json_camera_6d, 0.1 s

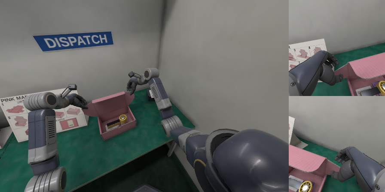R -105 -34 701, -40 78 49, -43 -63 65, 36, tips 15 21 124, 21 73 125, 4 72 126, -12 72 121, -27 74 109. L -368 56 597, 34 52 78, 56 56 -61, 36, tips 15 -22 124, 20 -73 125, 4 -73 125, -12 -72 121, -27 -75 110. Base. Camera 1455, 0 -76 -65
{"right": {"position": [-0.105, -0.034, 0.701], "rotation": [-0.808, -0.047, -0.587, -0.433, -0.629, 0.646], "gripper": 0.036, "thumb": [0.015, 0.021, 0.124], "index": [0.021, 0.073, 0.125], "middle": [0.004, 0.072, 0.126], "ring": [-0.012, 0.072, 0.121], "little": [-0.027, 0.074, 0.109]}, "left": {"position": [-0.368, 0.056, 0.597], "rotation": [0.759, -0.643, 0.099, 0.555, 0.560, -0.615], "gripper": 0.036, "thumb": [0.015, -0.022, 0.124], "index": [0.020, -0.073, 0.125], "middle": [0.004, -0.073, 0.125], "ring": [-0.012, -0.072, 0.121], "little": [-0.027, -0.075, 0.110]}, "base": [0.000, 0.000, 0.000]}

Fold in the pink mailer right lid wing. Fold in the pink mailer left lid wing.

{"right": {"position": [-0.116, -0.013, 0.714], "rotation": [-0.809, -0.049, -0.586, -0.430, -0.631, 0.645], "gripper": 0.030, "thumb": [0.015, 0.024, 0.124], "index": [0.021, 0.069, 0.125], "middle": [0.004, 0.068, 0.126], "ring": [-0.012, 0.069, 0.121], "little": [-0.027, 0.071, 0.109]}, "left": {"position": [-0.360, 0.070, 0.617], "rotation": [0.758, -0.644, 0.099, 0.557, 0.561, -0.612], "gripper": 0.027, "thumb": [0.015, -0.025, 0.124], "index": [0.021, -0.069, 0.125], "middle": [0.004, -0.068, 0.125], "ring": [-0.012, -0.069, 0.122], "little": [-0.027, -0.072, 0.110]}, "base": [0.000, 0.000, 0.000]}
